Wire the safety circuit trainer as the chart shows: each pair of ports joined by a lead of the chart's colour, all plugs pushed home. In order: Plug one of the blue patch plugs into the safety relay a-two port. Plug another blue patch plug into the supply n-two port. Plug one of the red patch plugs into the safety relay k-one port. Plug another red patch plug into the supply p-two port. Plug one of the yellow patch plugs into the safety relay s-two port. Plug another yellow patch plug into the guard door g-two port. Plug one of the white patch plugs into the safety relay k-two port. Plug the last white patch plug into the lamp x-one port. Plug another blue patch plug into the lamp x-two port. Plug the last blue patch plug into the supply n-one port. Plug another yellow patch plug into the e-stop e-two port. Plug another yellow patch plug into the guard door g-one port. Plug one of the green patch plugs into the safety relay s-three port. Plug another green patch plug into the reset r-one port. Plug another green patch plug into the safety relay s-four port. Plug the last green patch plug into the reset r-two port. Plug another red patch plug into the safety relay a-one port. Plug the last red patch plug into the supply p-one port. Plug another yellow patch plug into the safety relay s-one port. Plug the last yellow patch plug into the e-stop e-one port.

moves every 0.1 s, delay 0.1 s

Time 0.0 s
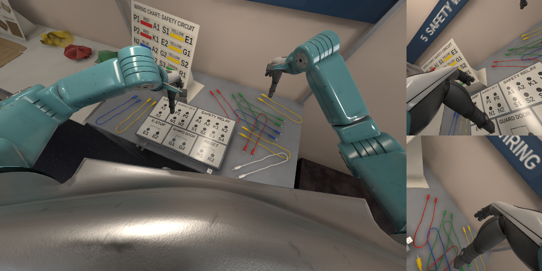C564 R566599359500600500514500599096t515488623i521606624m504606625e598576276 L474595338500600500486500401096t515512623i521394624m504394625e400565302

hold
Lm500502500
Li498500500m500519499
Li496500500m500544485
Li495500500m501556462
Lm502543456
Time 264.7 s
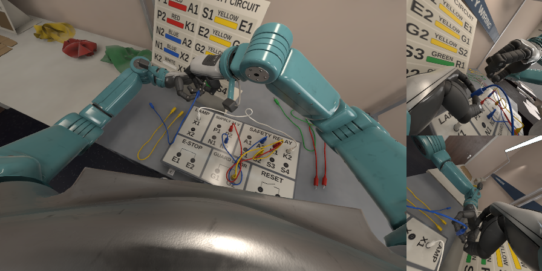C564 R498576332492595530418477552011t518529607i518565608m506543574e583568288 L495589332558526423420500440001t517466606i519443608m506456563e412582294

R499501499502493498500
R499502499502493498500
R499502499502492498500
R499502499503492499500
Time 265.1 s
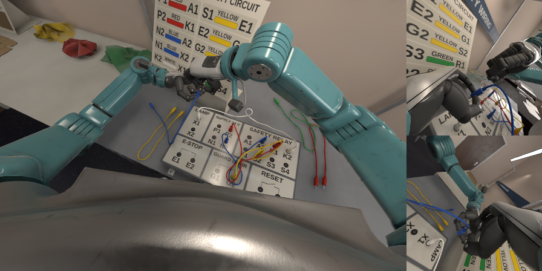C564 R497577332492594532412478542011t518529607i518565608m506543574e585567288 L495589332558526423420500440001t517466606i519443608m506456563e412582294

R499502499503492499500
R499502499502492498500
R500502500503493498500
R500502500503493499500
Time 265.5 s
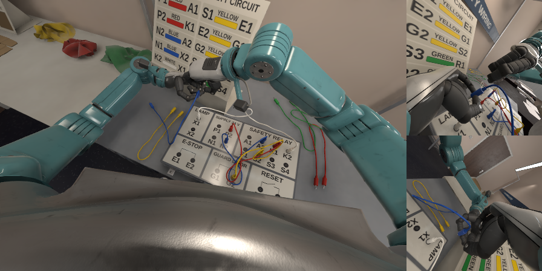C564 R497577332490593534408478531011t518529607i518565608m506543574e586567288 L495589332558526423420500440001t517466606i519443608m506456563e412582294

R499501499503492499500
R499501500503492499500
R499502500503492499500
R500502500503492499500
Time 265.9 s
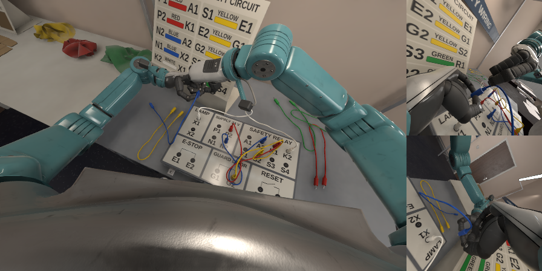C564 R496578332487592538404479518011t518529607i518565608m506543574e588566288 L495589332558526423420500440001t517466606i519443608m506456563e412582294

R500501500503493499500
R499502500503493499500
R499502499503492499500
R499502499503492499500
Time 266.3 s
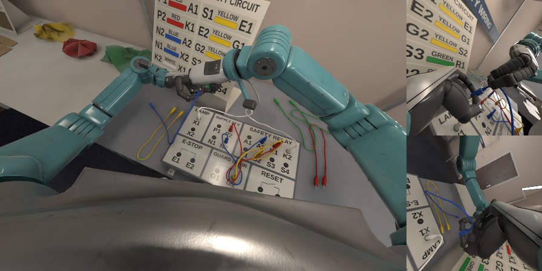C564 R496579332484590540402480506011t518529607i518565608m506543574e589566288 L495589332558526423420500440001t517466606i519443608m506456563e412582294

R499502500503492499500
R499502500503492499500
R500502500503492500500 Lt502493498i501507496m500499500
R500502500503492500500
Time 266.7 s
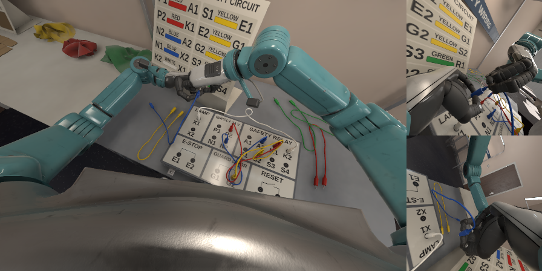C564 R496579332481589542402481495011t518529607i518565608m506543574e589565288 L495589332558526423420500440001t517466606i519443608m506456563e412582294

R499503501502494500500
R499505501502496500500
R498507501501497500500
R498508502
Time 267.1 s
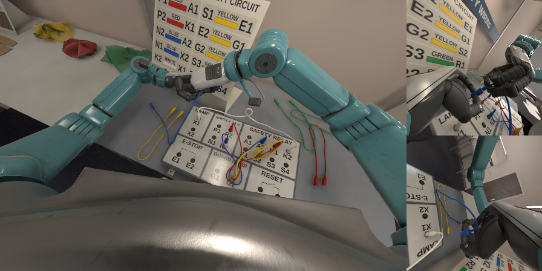C564 R495581332477587543403482485011t518529607i518565608m506543574e590565287 L495589332558526423420500440002t518466607i519443608m506455563e412582294

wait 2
R500500500
hold
Rt500503500i500497500
Rt500505500i500495500
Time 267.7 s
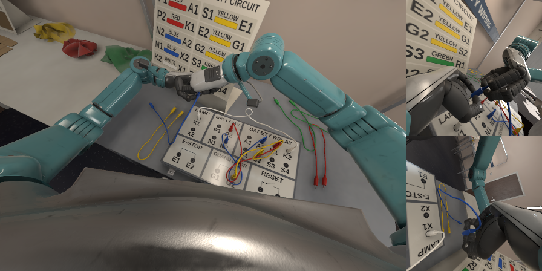C564 R495583333476587543403482484011t518529607i518565608m506543574e589566287 L495589332558526423420500440002t518466607i519443608m506455563e412582294

hold
Ri501495500
Ri501495500
Rt500501500i501495500
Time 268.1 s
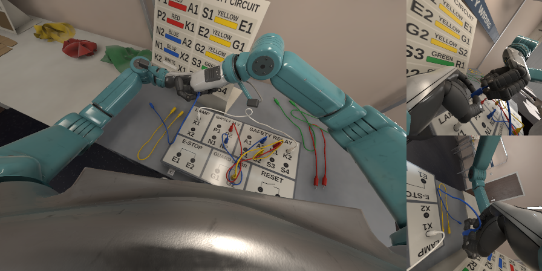C564 R495583333477587543403482484003t518534607i518560608m506543574e589566287 L495589332558526423420500440002t518466607i519443608m506455563e412582294

Rt500502500i500495500
Rt500503500i500495500
Rt500503500i500495500
Rt500499500i500499500
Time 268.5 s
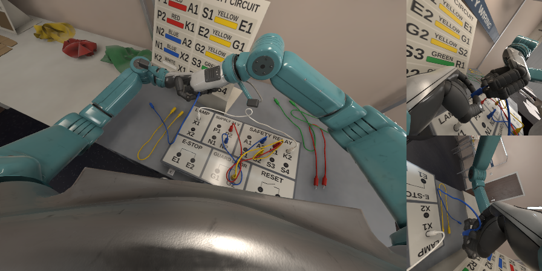C564 R495583333476587543403482484000t518535607i519555608m506543574e589566287 L495589332558526423420500440002t518466607i519443608m506455563e412582294

Rt501503497i501496497m500500499
Rt501508495i502492495m500500497
Rt501511494i502490494
Rm500500497
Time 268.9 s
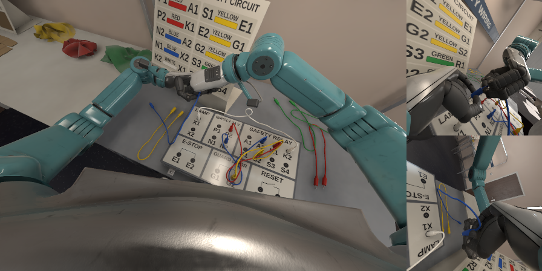C564 R494583333476587543403482484000t518536606i520554608m506543572e589566287 L495589332558526423420500440002t518466607i519443608m506455563e412582294

Ri501490494m500500497
Rm500500497
Rm500500497
Ri502489494m500500497
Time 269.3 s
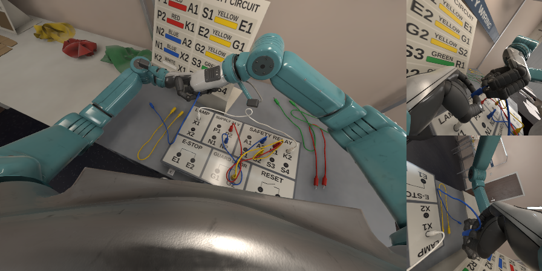C564 R494583332476587543403482484000t517536606i519554608m506543569e589566287 L495589332558526423420500440002t518466607i519443608m506455563e412582294

hold
Rm500500497
hold
Lt500496498i500504498
Rt501511494i502489493m500501498 Lt500499500i500501500
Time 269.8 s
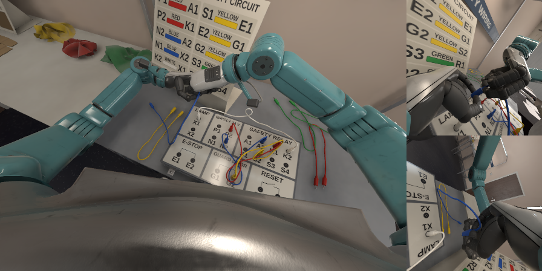C564 R494583332476587543403481484000t517536606i519554609m506544565e589566287 L495589332558526423420500440002t518466607i519443608m506455563e412582294

Lt500501500i500499500
Lt500502500i500499500
Lt500503499i500498499
Lt501504501i500498499
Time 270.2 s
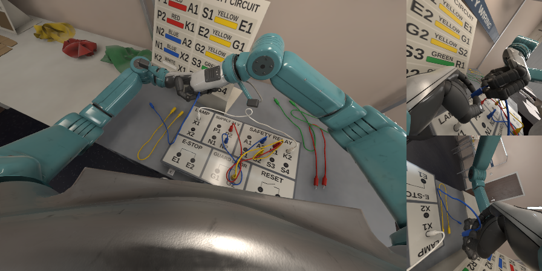C564 R495583332476587543403482484000t517536606i519554609m506545563e589566287 L495589332558526423420500440004t518467607i518441608m506455563e412582294

Lt500504500i499494499m500501504
Lt500502500i499494500m500500506
Li499496500m500500506
Li500499500m500500506
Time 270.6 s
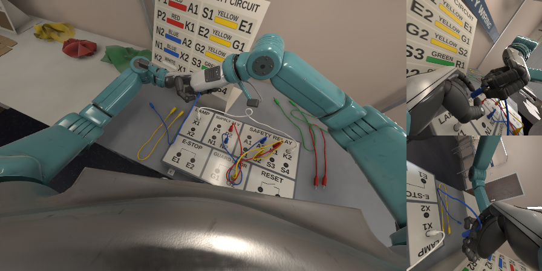C564 R495583333477587543403482484000t517536606i519554609m506545563e589566287 L495589332558526423420500440011t518471607i517435608m506455567e412582294

L498499503i500501500m500501505
L495497507m500501504
L490497512501500500500m500501503
L483498518503500502500
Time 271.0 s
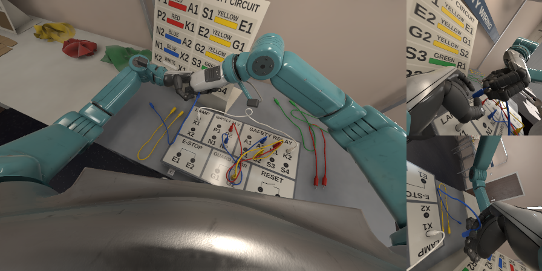C564 R495583333477587543403482484000t517536606i519554609m506545563e589566287 L494588334558526423420500440010t518471607i518435608m506456573e412582294

R499501499499502499500 L477501520506500505500m500500501
R498502498498506499500 L474504519511501508500
R497503495497510499500 L473507517514501510500
R497505494496514498500 L472509515515500511500
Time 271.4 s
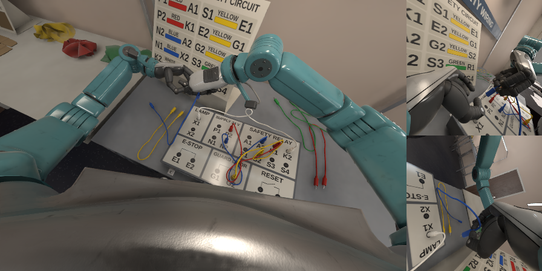C564 R494584332480588543402482490000t517536606i519554609m506545563e589566287 L484589342554540426419500441010t518471607i518435608m506457574e411577298

R497506493495516498500 L473511513515500511500
R497507493495516498500 L473512513515501512500
R497507493495516499500 L473513512515501512500
R497506494495517499500 L473514511515501511500
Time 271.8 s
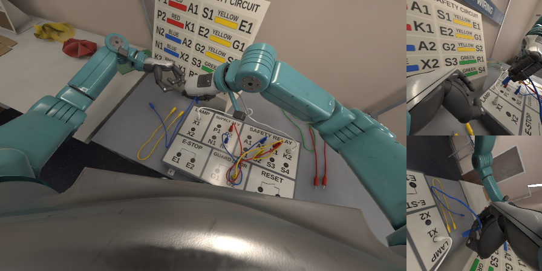C564 R493586329492591540402485514000t517536606i519554609m506545563e586569287 L472595348545563437419500441010t518471607i518435608m506457574e406572299

R497506494495517499500 L473515510515501511500
R497506494495516500500 L473515510515501511500e484492494
R497507494495516500500 L474515509516500511500
R497507494495517500500 L474515509516500511500
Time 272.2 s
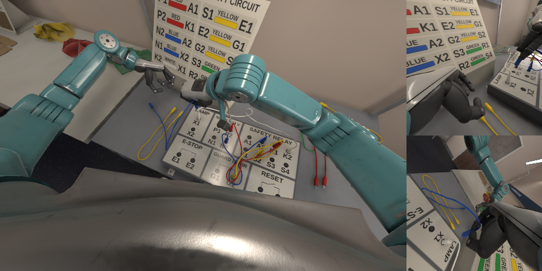C564 R493589326501594533409488539000t517536606i519554609m506545563e580572287 L460602353533582453419500442010t518471607i518435608m506457574e400568297

R497507493495517500500 L474517508515501511500
R498507494495517501500 L474517508515501510500
R498508494495517501500 L474518507515500510500
R497508494495517501500 L474518507515500511500
